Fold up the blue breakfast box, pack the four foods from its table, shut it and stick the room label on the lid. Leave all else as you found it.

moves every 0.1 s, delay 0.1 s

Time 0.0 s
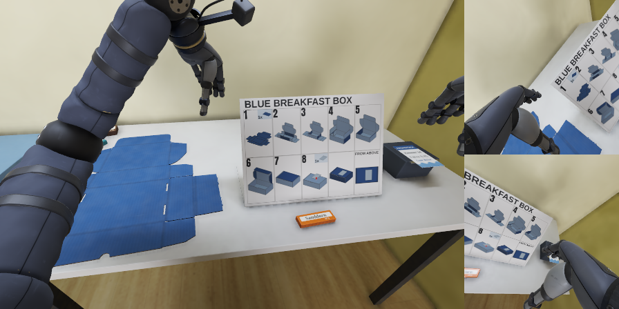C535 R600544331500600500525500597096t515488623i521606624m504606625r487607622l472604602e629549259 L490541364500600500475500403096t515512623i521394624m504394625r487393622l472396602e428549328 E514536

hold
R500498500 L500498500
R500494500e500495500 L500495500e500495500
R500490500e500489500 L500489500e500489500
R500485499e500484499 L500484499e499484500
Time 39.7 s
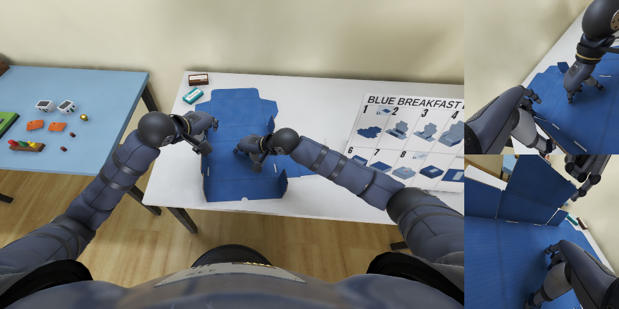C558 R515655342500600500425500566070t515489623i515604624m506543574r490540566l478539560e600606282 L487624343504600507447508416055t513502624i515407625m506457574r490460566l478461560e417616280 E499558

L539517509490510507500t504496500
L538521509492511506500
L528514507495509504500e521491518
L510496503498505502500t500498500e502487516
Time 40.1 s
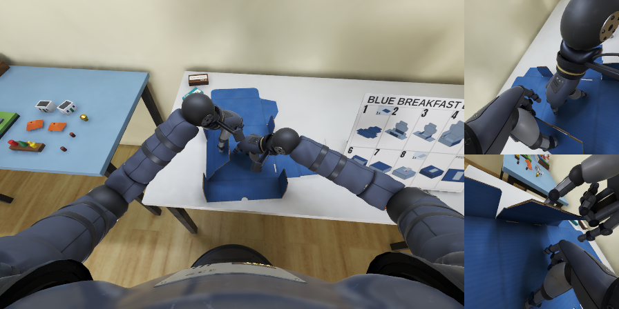C558 R515656342500600500425500566069t515489624i515604624m506543574r490540566l478539560e600606282 L505632346493599493433490426053t517499624i515406625m506457574r490460566l478461560e431612291 E499558

L497481501t499499500e491486514
L492477500e491489510
L494481500t499500500
Lt499500500
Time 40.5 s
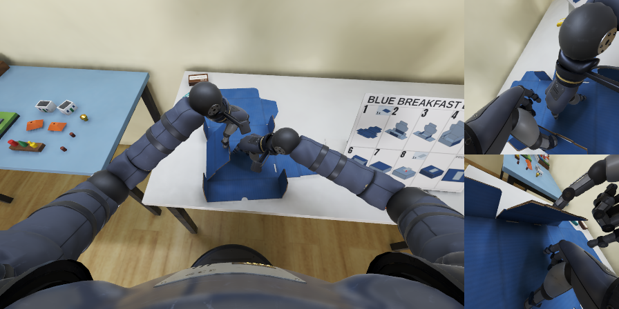C558 R516655342500600500425500566070t515489623i515604624m506543574r490540566l478539560e600606282 L503624346493599493432490427052t516499624i515406625m506457574r490460566l478461560e428607296 E499558

L499498500
Lt499500500
Lt500501500
hold
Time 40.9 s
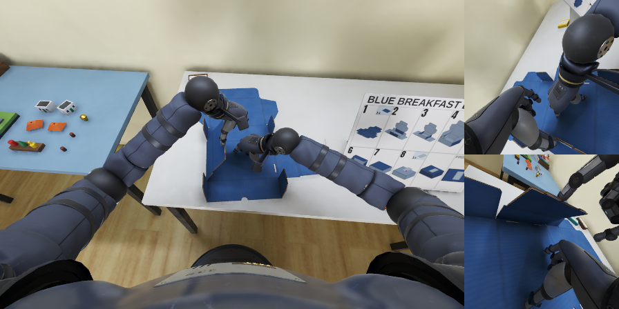C558 R515655342500600500425500566070t515489623i515604624m506543574r490540566l478539560e600606282 L503622346493599493432490427053t515499624i515406625m506457574r490460566l478461560e428607296 E499558

L499497501
L495490501
R498503498500501500500t500503501 L491485500
R492503495500502500500 L487486500
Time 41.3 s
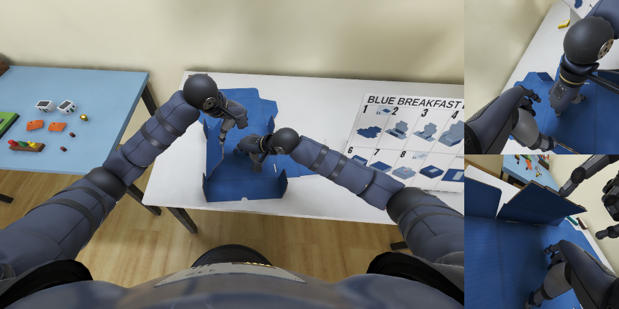C558 R515655342500600500425500567069t514489623i515604624m506543574r490540566l478539560e600607282 L501618346493599493432490427053t515500624i515406625m506457574r490460566l478461560e427605297 E499558

R486503492500503500500i500499500 L484488500t500501500
R484503491500503500500 L482490499
R485503490499503500500t503503501 L485493499
R485503490499504500500 L493496500
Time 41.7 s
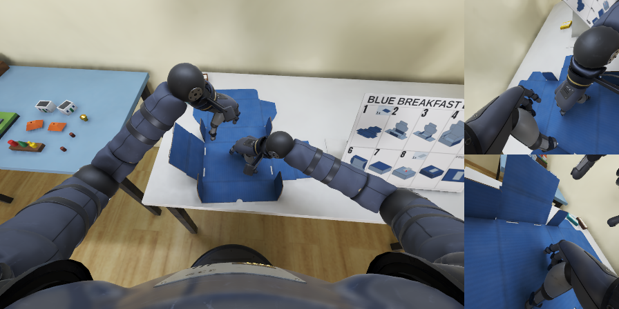C558 R510655340500600500428500569070t513489623i515604624m506543574r490540566l478539560e595610281 L494614346493599493432490427054t515501624i515406625m506457574r490460566l478461560e422604297 E499558

R488503492500503500500
Rt504503501
hold
hold
